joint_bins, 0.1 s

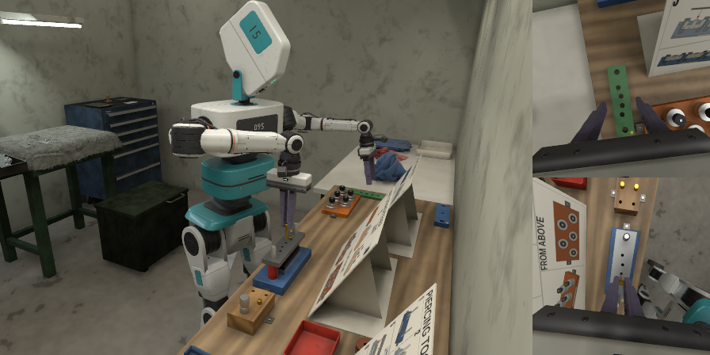R joints 104 35 -101 112 -81 83 -34, 404 -121 164, 0 0 -100, -95 -32 0, 11. L joints 117 120 -113 100 77 -81 -1, 262 645 87, 20 6 -98, 29 -96 0, 68. Torso joints 392. Base. Camera 1110 -936 687, -66 67 -33, 71 71 2

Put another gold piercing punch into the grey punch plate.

127 128 127 128 127 127 128 1 128 128 128 128 128 128 128 135 128 128 128 128
